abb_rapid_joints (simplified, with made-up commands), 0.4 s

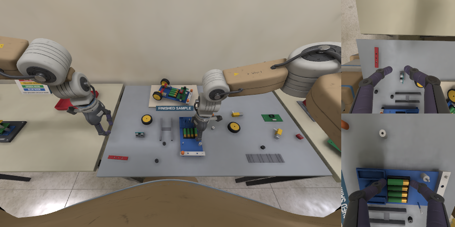R joints 91 11 -113 97 -68 -4 -5, 362 -130 845, 3 0 -100, -100 0 -3, 53, tips 0 -35 146, 0 34 146. L joints 111 38 -118 121 -69 6 -7, 338 269 935, 1 0 -100, 100 7 1, 26, tips 0 22 146, 0 -21 147. Torso joints 523. Base. Head 0 54. Camera 93 1 1382, 58 0 -81, 0 -100 0
T_ROB_R: MoveAbsJ [91.4,11.2,-112.5,97.1,-67.6,-3.9,-4.8], v10, fine, tool0;
T_ROB_R: g_MoveTo 52.6;
T_ROB_R: Set_thumb [0.0,-34.9,145.9];
T_ROB_R: Set_index [0.0,34.3,146.4];
T_ROB_L: MoveAbsJ [111.1,38.5,-117.7,120.8,-69.5,5.6,-6.6], v10, fine, tool0;
T_ROB_L: g_MoveTo 25.7;
T_ROB_L: Set_thumb [0.0,21.6,146.0];
T_ROB_L: Set_index [0.0,-20.7,146.7];
Set_torso [523.3];
Set_base [0.0,0.0,0.0];
Set_head [-0.1,54.3];

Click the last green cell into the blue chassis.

T_ROB_R: MoveAbsJ [92.2,11.4,-112.0,97.9,-68.2,-3.4,-4.2], v20, fine, tool0;
T_ROB_R: g_MoveTo 53.1;
T_ROB_R: Set_thumb [0.0,-35.2,146.0];
T_ROB_R: Set_index [0.0,34.4,146.3];
T_ROB_L: g_MoveTo 25.5;
T_ROB_L: Set_thumb [0.0,22.0,146.6];
T_ROB_L: Set_index [0.0,-20.6,147.0];
Set_head [0.0,54.3];
